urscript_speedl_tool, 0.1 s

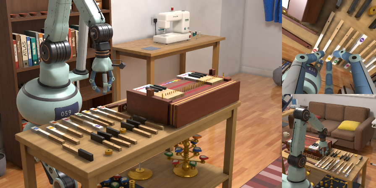R -169 479 1589, -1 100 1, -69 0 -73, 29, tips 0 -22 146, 19 11 146, -20 11 146. Base. Camera 602, 0 30 95, 100 1 0

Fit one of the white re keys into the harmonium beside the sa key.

speedl(in_tool([-0.003, 0.004, 0.206, 0.00, 0.00, 0.00]), a=5)
rq_move(204)
set_thumb([0.000, 0.000, 0.000])
set_index([0.000, 0.000, 0.000])
set_middle([0.000, 0.000, 0.000])
set_base([0.000, 0.000, 0.00])
